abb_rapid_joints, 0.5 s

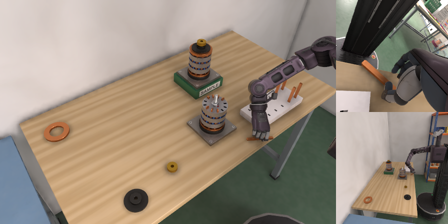R joints 77 25 -115 89 119 -62 -102, 361 -36 19, 0 0 -100, -88 48 0, 11, tips 14 23 91, 15 56 91, 5 37 62, -8 34 56, -18 33 50. Torso joints 719. Base. Camera 19 681 891, 56 -42 -72, -60 -80 0
MoveAbsJ [77.0,25.4,-114.7,89.5,119.3,-61.7,-102.3], vmax, fine, tool0;
g_MoveTo 11.0;
Set_thumb [14.3,22.6,90.8];
Set_index [14.6,55.9,91.1];
Set_middle [5.4,36.5,62.3];
Set_ring [-8.1,33.7,55.8];
Set_little [-18.3,32.7,50.0];
Set_torso [718.7];
Set_base [0.0,0.0,0.0];

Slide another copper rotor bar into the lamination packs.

MoveAbsJ [75.6,25.5,-114.8,88.6,118.2,-60.5,-102.9], vmax, fine, tool0;
Set_thumb [14.8,22.8,90.4];
Set_index [14.5,56.0,91.1];
Set_middle [5.3,36.6,61.7];
Set_ring [-8.1,33.7,56.1];
Set_little [-18.0,32.6,49.4];
Set_base [-0.1,0.1,0.0];
